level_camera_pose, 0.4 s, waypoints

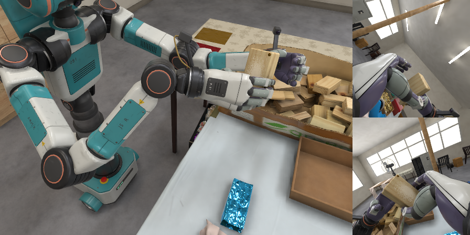R 178 323 427, 76 38 52, 63 -25 -74, 50, tips 14 13 122, 21 78 123, 4 78 122, -13 78 120, -28 73 108. L 222 295 473, -76 -38 -52, -63 24 74, 88, tips 15 4 122, 21 -98 121, 4 -98 123, -12 -99 119, -28 -100 99. Camera 673, -1 71 70, 100 1 0
R545581357576538552563475426050t500500500i500500500m500500500r500500500l500500500 L555574368424462448437524574088t500500500i500500500m500500500r500500500l500500500

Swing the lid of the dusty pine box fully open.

R545581357576538552563475426035t500520495i500484498m500495499r500497500 L550571364424461448437522575058t500483500i500514502m500517500r500517500l500509504
